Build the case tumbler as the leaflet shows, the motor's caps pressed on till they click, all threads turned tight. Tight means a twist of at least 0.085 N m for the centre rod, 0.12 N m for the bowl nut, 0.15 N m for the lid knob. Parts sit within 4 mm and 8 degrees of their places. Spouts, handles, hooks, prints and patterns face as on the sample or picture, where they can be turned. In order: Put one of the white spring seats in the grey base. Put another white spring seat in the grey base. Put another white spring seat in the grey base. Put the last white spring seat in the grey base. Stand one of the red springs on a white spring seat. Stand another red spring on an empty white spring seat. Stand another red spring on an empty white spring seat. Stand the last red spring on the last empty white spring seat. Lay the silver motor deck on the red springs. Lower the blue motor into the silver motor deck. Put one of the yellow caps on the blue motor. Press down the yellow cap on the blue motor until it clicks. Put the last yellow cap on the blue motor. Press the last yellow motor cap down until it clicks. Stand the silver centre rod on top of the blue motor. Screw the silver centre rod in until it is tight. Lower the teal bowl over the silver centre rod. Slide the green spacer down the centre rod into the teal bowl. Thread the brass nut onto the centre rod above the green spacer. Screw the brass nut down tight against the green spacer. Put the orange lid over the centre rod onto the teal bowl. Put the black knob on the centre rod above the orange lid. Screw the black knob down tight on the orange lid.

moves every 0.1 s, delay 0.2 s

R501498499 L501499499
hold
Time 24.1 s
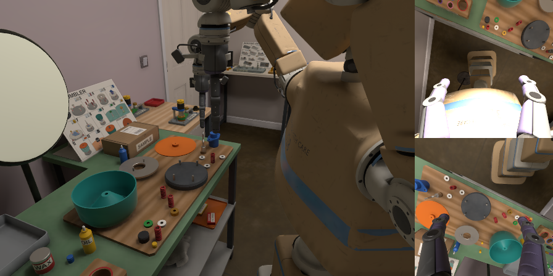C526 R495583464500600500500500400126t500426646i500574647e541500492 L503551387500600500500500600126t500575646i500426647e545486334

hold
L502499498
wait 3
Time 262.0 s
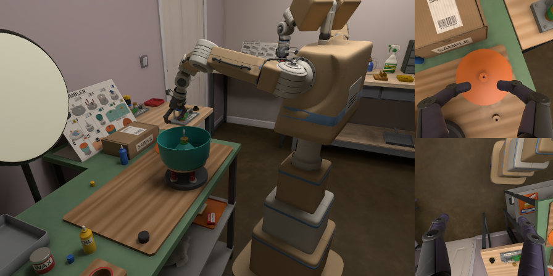C526 R600583618500600500438500421126t500426646i500574647e655500612 L457625546474594522565500576042t500530630i500471630e498538484

L499545498e503538508
L500537498e505531508
L501526498
L501516498
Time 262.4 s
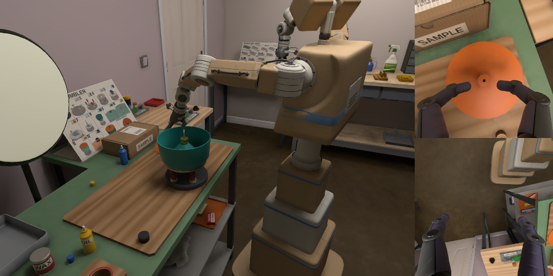C526 R600583618500600500438500421126t500426646i500574647e655500612 L456644546474594522565500576042t500530630i500471630e499552487

L501507498
hold
hold
L501503498
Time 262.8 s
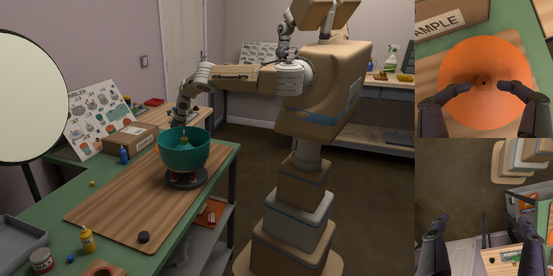C526 R600583618500600500438500421126t500426646i500574647e655499612 L456649546474594522565500576042t500530630i500471630e499555488

L501508498500499499500
L501512498
L501512499
L501509499
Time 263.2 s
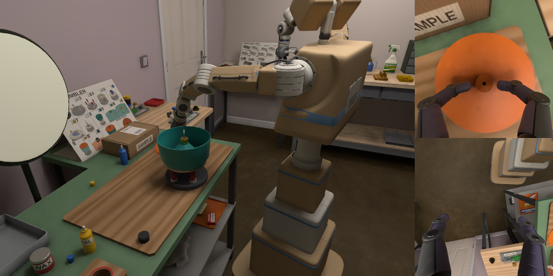C526 R600583618500600500438500421126t500426646i500574647e655499612 L456652546474594522564500577042t500530630i500471630e501559489

L501505498
L501502498
hold
hold
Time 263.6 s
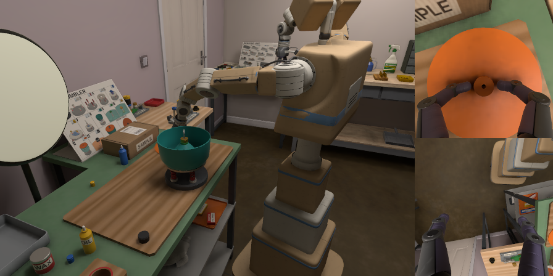C526 R600583618500600500438500421126t500426646i500574647e655499612 L456656546474594522564500577042t500530630i500471630e502562490

Lt500494500i500505500
hold
Li500505500
Lt500497500i500505500
Li500505500
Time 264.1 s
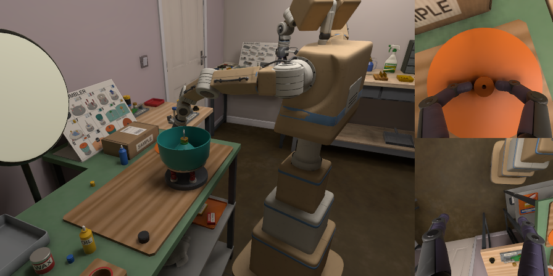C526 R600583618500600500438500421126t500426646i500574647e655499612 L456656546474594522564500577033t500525630i500475630e502562490

Lt500498500i500505500
Lt500501499i500503499
Lt500496497i500509495
Lt500491495i500515492
Lt500489495i500516492
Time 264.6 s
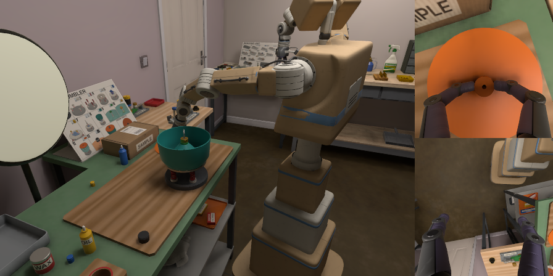C526 R600583618500600500438500421126t500426646i500574647e655499612 L456656546474594522564500577028t500524630i500479630e502562490

L502497498t500488495i500517492
L502491497
L501482496
L503469492500498500500i500518491
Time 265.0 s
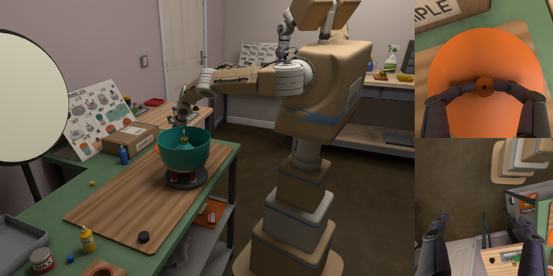C526 R600583618500600500438500421126t500426646i500574647e655499612 L456655546474594522564500577026t500522629i500480630e501560489

L504456487500495500500
L505451484500494500500
L505449483500494500500e491468480
L505448482500494499500
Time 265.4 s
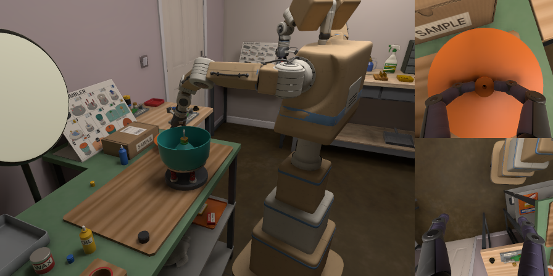C526 R600583618500600500438500421126t500426646i500574647e655499612 L457639542472594521560500580026t500522630i500480630e496547482

L505449482500494499500
L505449481499493500500
L506451478499492499500
L509456472500489499500
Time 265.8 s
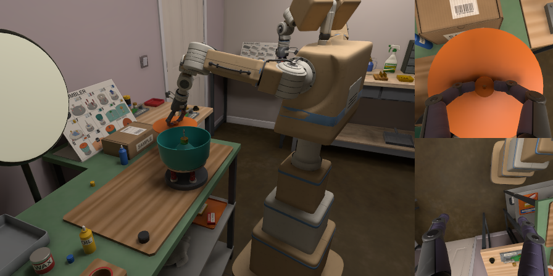C526 R600583618500600500438500421126t500426646i500574647e655500612 L459617534470594518552500585026t500522630i500480630e493533472

L511462464500486499500
L512471458499484500500e503477475
L513479455499483499500e506475475
L513486454499482499500e507478475
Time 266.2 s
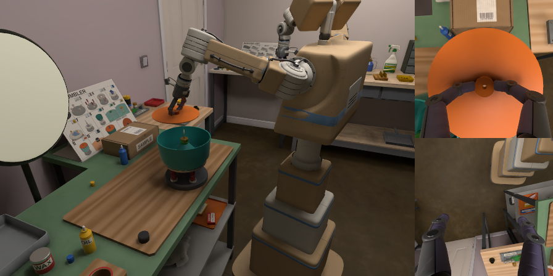C526 R600583618500600500438500421126t500426646i500574647e655500612 L463601520467594513535499593026t500522630i500480630e494522460

L513490454499482499500e507481476
L513493454499482499500e506487475
L513495453499482499500e506489475
L514497452499481499500e507490475
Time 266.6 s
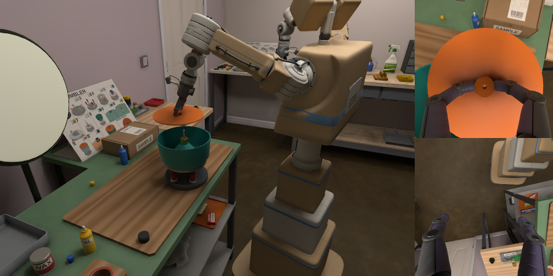C526 R600583618500600500438500421126t500426646i500574647e654500612 L468597501466594504510499599026t500522630i500480630e497514448

L514498454500482500500e506494476
L512499460499484500500e505497479
L510499467499487499500e507495485
L508499476499490499500e506495489
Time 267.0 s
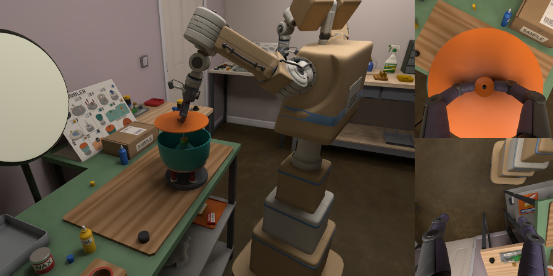C526 R600583618500600500438500421126t500426646i500574647e654499612 L473596482465594496485499599026t500522630i500480630e499511436

L505498485499494500500e503497495
hold
L501499498500499499500
L501499499
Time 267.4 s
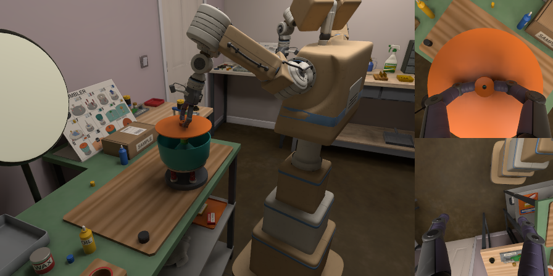C526 R600583618500600500438500421126t500426646i500574647e654500612 L475597475466594492475500597026t500522630i500480630e501510432

hold
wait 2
L502498500
L502498501
hold
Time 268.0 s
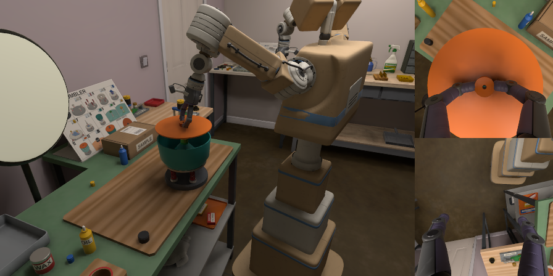C526 R600583618500600500438500421126t500426646i500574647e654500612 L475597475467594492475500597026t500522630i500480630e501510432

hold
hold
L501503499
L500507498500500501500
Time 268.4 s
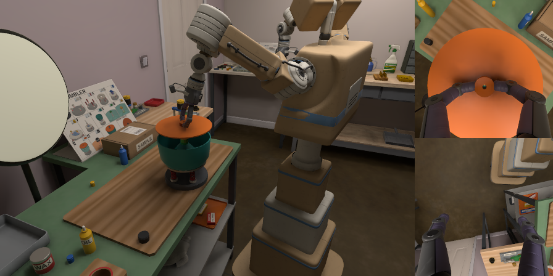C526 R600583618500600500438500421126t500426646i500574647e654500612 L475597475467594492475500597026t500522630i500480630e501510432

L500508498
L501507499
L501505500
L501504499
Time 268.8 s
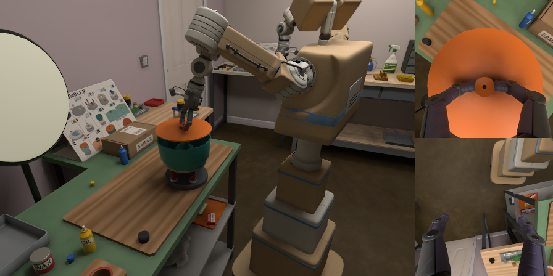C526 R600583618500600500438500421126t500426646i500574647e654500612 L475601475467594492475500597026t500522630i500480630e500512433

L502502499
hold
hold
L501502499
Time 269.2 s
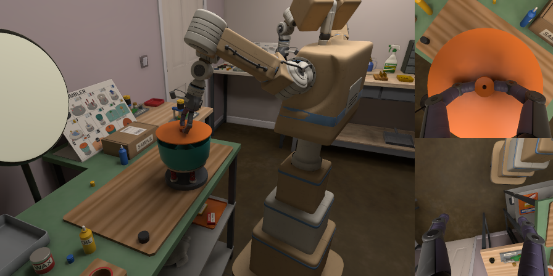C526 R600583618500600500438500421126t500426646i500574647e654500612 L475602475467594492475500597026t500522630i500480630e499513433

L501507499
L501510499
L501510500
L501507500
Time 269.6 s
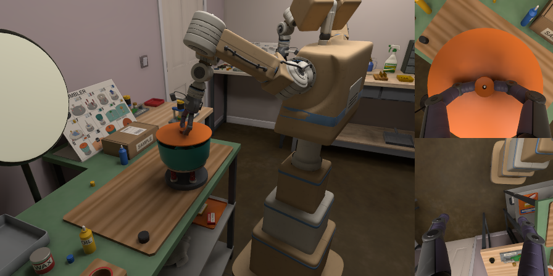C526 R600583618500600500438500421126t500426646i500574647e654500612 L475605475467594491475500597026t500522630i500480630e498515434

L501504499
hold
hold
Lt500492497i500514493
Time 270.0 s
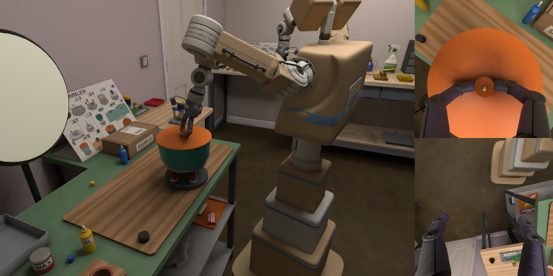C526 R600583618500600500438500421126t500426646i500574647e654500612 L475608475467594492475500597026t500522630i500480630e497516435

L501499500t500497499i500505498
Lt500501500i500499500
Lt500503500i500497500
L501499499500501500500t500506501i500495500
L501498499t500508501i500493500
L501492499t500504501
L501484499t500502500
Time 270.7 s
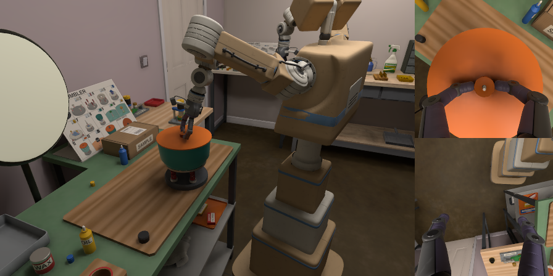C526 R600583618500600500438500421126t500426646i500574647e654500612 L475608475467594492476500597036t500528630i500475630e497516435

L501476499t500499499i500499500
L502472500e510485497
L501477500
L501484499
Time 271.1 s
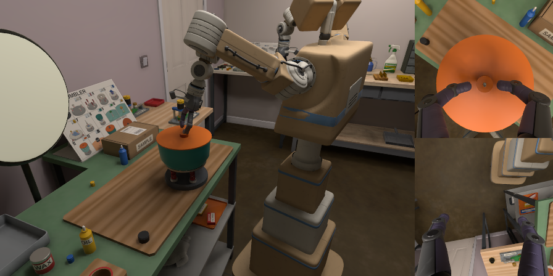C526 R600583618500600500438500421126t500426646i500574647e654500612 L475599475467594492476500597041t500529630i500471631e500512432

hold
L501497499
hold
hold
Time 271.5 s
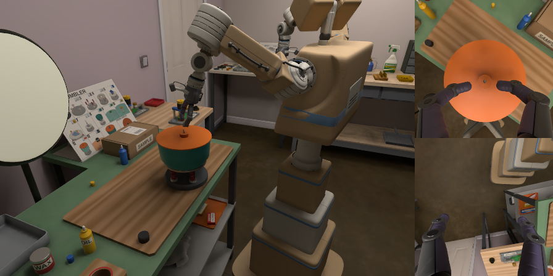C526 R600583618500600500438500421126t500426646i500574647e654500612 L475595475467594492476500597041t500529630i500471631e502510432

B500503503
B498513513
B496527526
B493539538
B491547547
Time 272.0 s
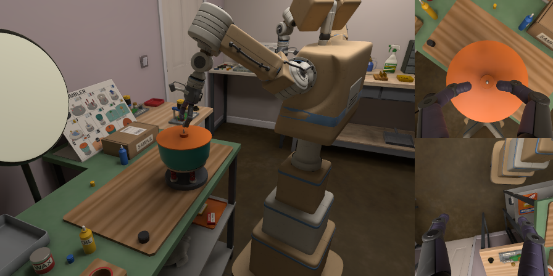C526 R596584616500600499440499420126t500426646i500574647e647500608 L475595469467594490473500596041t500529630i500472631e502510422

B491550550
B492550550
L502497503 B492545545
B493536536
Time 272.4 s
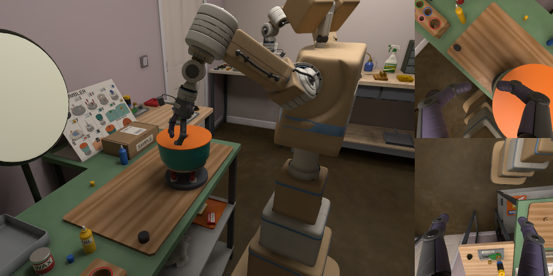C526 R570583592500600500452500412126t500426646i500574647e621500594 L470596430469594487460500592041t500529630i500472631e505510388

B496525524
B499511511
hold
hold
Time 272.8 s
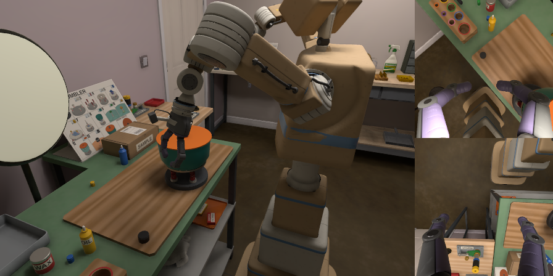C526 R555583575500600500461500408126t500426646i500574647e609500585 L471595404470594484451499587041t500529630i500472631e508509371

hold
hold
hold
hold
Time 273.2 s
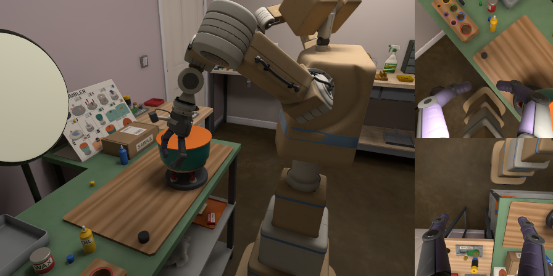C526 R555583577500600500461500408126t500426646i500574647e609500585 L471595406470594483451500587041t500529630i500472631e508510371

hold
hold
L499505498501501499500i500499500
L495514496501501497500
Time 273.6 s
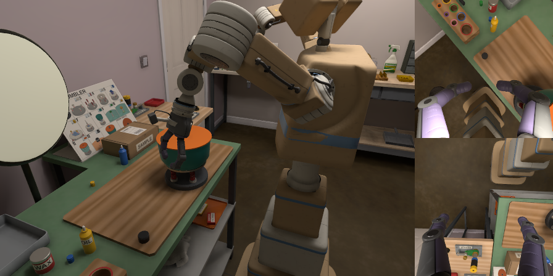C526 R555583576500600500461500408126t500426646i500574647e609500585 L471595405470594483451500587041t500529630i500472631e508510371

L489526493502502495500
L484538492504504494500
L482543490504504493500e486535492
L481546489504504493500e485541494
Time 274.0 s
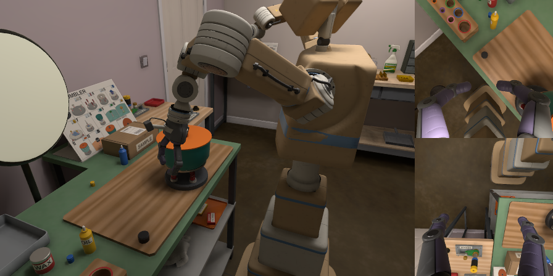C526 R555583577500600500461500408126t500426646i500574647e609500585 L468604404475596486454501589042t500529630i500471631e505518369

L481545489504505493500e487540496
L480546489504505493500e488540500
L481545490504504493500e488538506
L482544490504504493500e488536511
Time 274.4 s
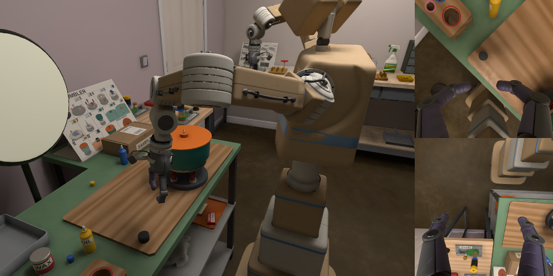C526 R555583576500600500461500408126t500426646i500574647e609500585 L459624400487599493460501591042t500529630i500471631e499534367

L485537492504504494500
L488530494503503495500
L492520496502502497500
L495511498e496513509
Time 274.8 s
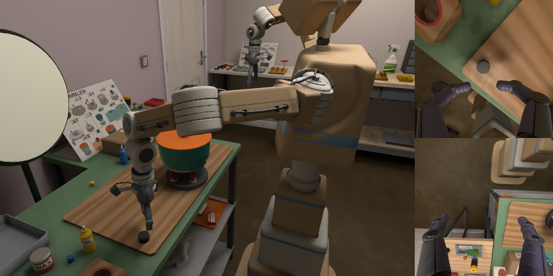C526 R555583576500600500461500408126t500426646i500574647e609500585 L452643396498600499465500594042t500529630i500471631e494547373

L498504499e498508504
L501500500500500500500e500505503
Le500502503
L501498500
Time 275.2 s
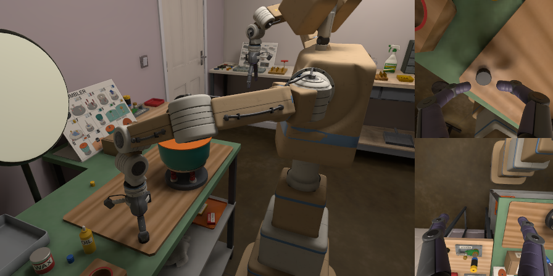C526 R555583576500600500461500408126t500426646i500574647e609500585 L449648395500600500466500594042t500529630i500471631e493550375

hold
L502500500
L502504500
L501510499
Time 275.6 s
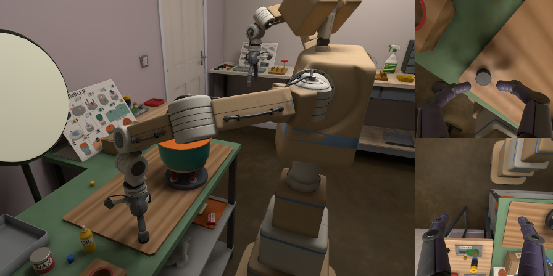C526 R555583576500600500461500408126t500426646i500574647e609500585 L449648395500600500466500594042t500529630i500471631e493550375

L501514499
L501516500
L501512501
L502507500t500494500i500505500
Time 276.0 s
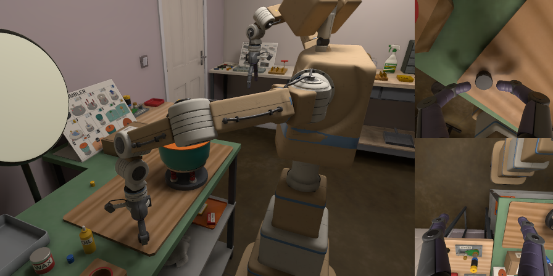C526 R555583576500600500461500408126t500426646i500574647e609500585 L449653395500600500466500594042t500529630i500471631e492554377

L502502500
Li500505500
Li500505500
L501498500500501500500t500499500i500505500
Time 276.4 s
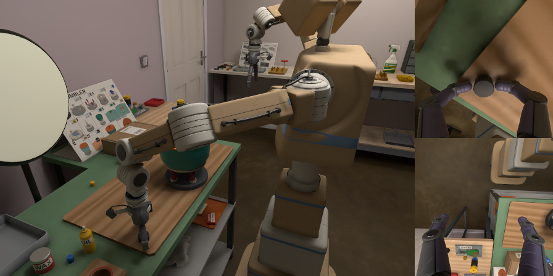C526 R555583576500600500461500408126t500426646i500574647e609500585 L449656395500600500466500594033t500524630i500474631e492556378

Lt500501499i500504498
Lt500497498i500508496
Lt500494497i500511494
Li500509496
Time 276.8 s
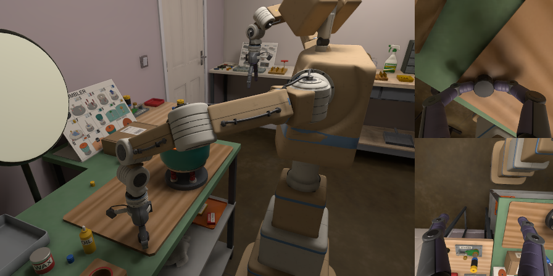C526 R555583576500600500461500408126t500426646i500574647e609500585 L449656395500600500467500594031t500525630i500477630e492556378

L502492501t500492497i500511496
L503483505500499500500
L506473514500494500500
L509466525500490500500
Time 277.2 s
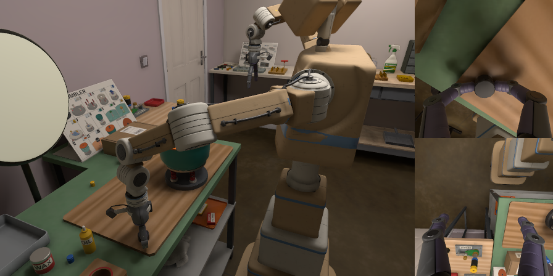C526 R555583576500600500461500408126t500426646i500574647e609500585 L449654395500600500467500594028t500523629i500479629e492554377

L512463531500488500500
L513462535500487500500
L513463535500486500500
L512463536500486499500e496475518
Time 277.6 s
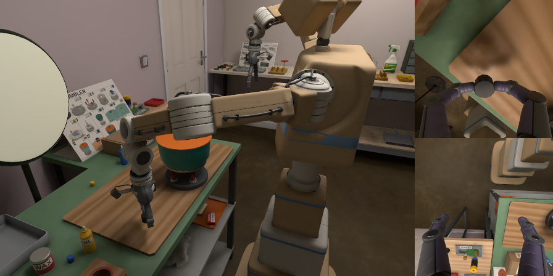C526 R555583576500600500461500408126t500426646i500574647e609500585 L453640406499600500453500588028t500523629i500479630e492546377

L513463536500486499500e496470525
L513463536500486499500e498470525
L513463536500486499500e500471526
L513464535500486499500e502472528
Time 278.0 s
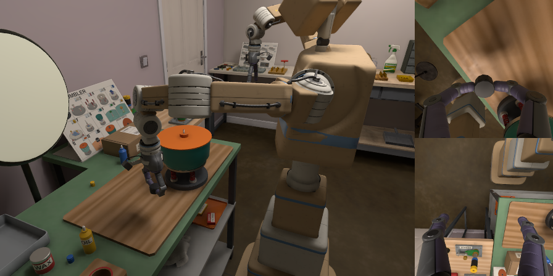C526 R555583576500600500461500408126t500426646i500574647e609500585 L458625422499600500436500576028t500523629i500479630e491534385

L513464536500486500500e504472530
L514466537500485500500e505475531
L514471540501484499500e506479534
L515476542501483499500e507482538
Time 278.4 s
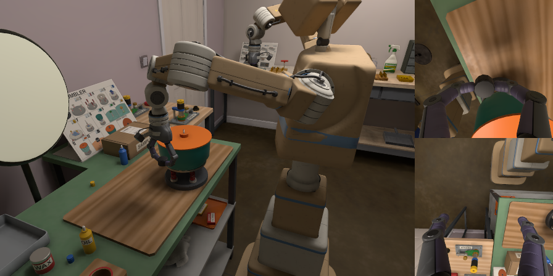C526 R555583577500600500461500408126t500426646i500574647e609500585 L463609438499600499421500561028t500523629i500479630e493522397

L515481544500483500500e508486540
L515485544500483500500e509490541
L516488543501483500500
L515491541501483500500e511498539
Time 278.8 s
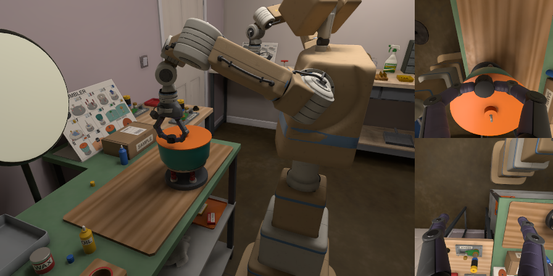C526 R555583577500600500461500408126t500426646i500574647e609500585 L469600457500600499408500539028t500523629i500479630e497515413

L513494536500485500500e512499537
L510495529500488500500e510502530
L508497520501491500500e507503521
L505499511501495500500
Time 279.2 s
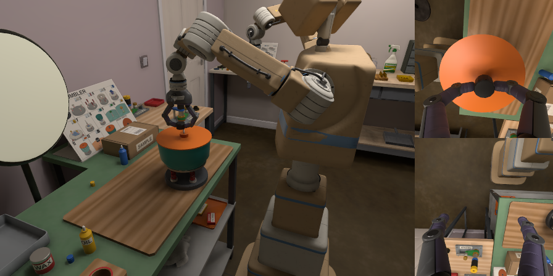C526 R555583577500600500461500408126t500426646i500574647e609499585 L475597474500600499401500517028t500523629i500479630e502515428

L503499503
hold
L501499498
hold
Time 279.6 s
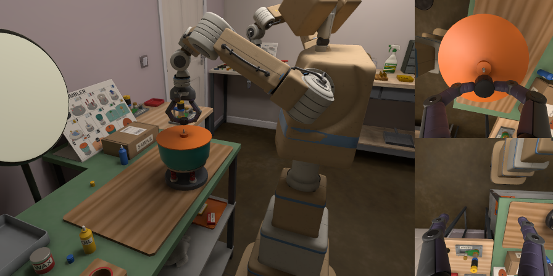C526 R555583577500600500461500408126t500426646i500574647e609500585 L477597479500600500401500510028t500523629i500479630e503515431

hold
L501502495500499500500
L500505491
L499506489
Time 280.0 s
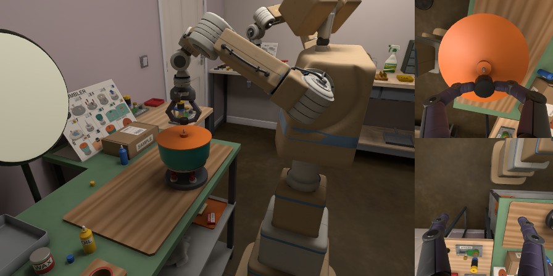C526 R555583577500600500461500408126t500426646i500574647e609500585 L477597479500600500400500510028t500523629i500479630e502515430

L500506490
L501502494
L501500497
hold
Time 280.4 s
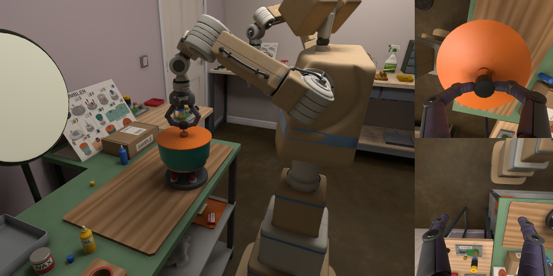C526 R555583577500600500461500408126t500426646i500574647e609500585 L476600475500600500400500509028t500523629i500479630e500516427

hold
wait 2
L501499497
L500499496
hold
